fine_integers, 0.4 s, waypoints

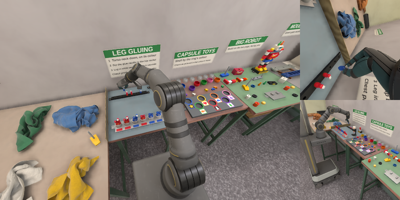R 622 166 922, 47 0 -88, 0 100 0, 2, tips 12 27 105, 14 47 106, 5 37 57. Base. Head -15 48. Camera 16 139 1442, 64 -17 -74, -26 -97 0
62243,16570,92169,-51,26484,48,182,1238,2714,10481,1376,4660,10587,531,3653,5746,0,0,0,-2635,8391

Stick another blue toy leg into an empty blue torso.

52582,10129,92344,90,26545,54,0,1438,3314,10281,1456,4116,10410,530,3652,5688,13,7,0,-2630,8385
